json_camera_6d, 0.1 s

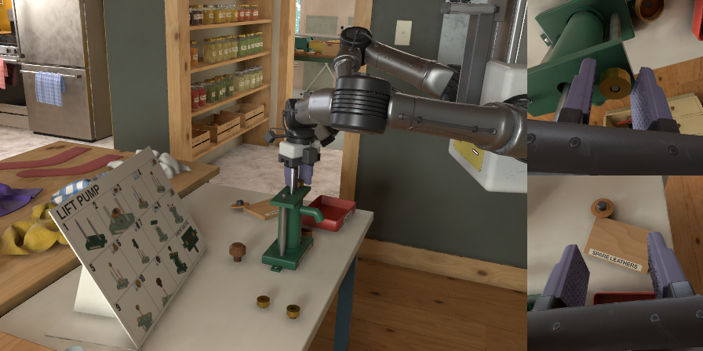R 106 -97 1488, -75 46 48, 37 -30 88, 57. L 88 12 1290, -3 94 33, 79 -18 58, 36. Base. Camera 617, 3 -94 -33
{"right": {"position": [0.106, -0.097, 1.488], "rotation": [-0.551, -0.833, -0.055, 0.371, -0.303, 0.878], "gripper": 0.057}, "left": {"position": [0.088, 0.012, 1.290], "rotation": [-0.607, -0.280, 0.744, 0.794, -0.181, 0.580], "gripper": 0.036}, "base": [0.000, 0.000, 0.000]}

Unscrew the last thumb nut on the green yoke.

{"right": {"position": [0.106, -0.097, 1.488], "rotation": [-0.551, -0.833, -0.055, 0.371, -0.303, 0.878], "gripper": 0.057}, "left": {"position": [0.088, 0.012, 1.290], "rotation": [-0.608, -0.280, 0.743, 0.794, -0.182, 0.581], "gripper": 0.000}, "base": [0.000, 0.000, 0.000]}
